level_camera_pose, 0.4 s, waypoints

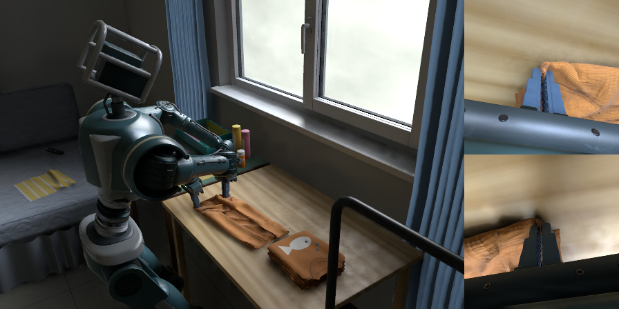R -195 917 1480, 14 99 9, -57 1 83, 5. L -75 916 1551, -4 99 -12, 54 -8 -84, 5. Base. Camera 1674, -2 42 91, 100 5 0
R451729620514599509443501583005 L481729638496599488554492416005 B500500500

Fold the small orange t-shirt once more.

R452728620514599509443501582000 L482728637495599488554493416000
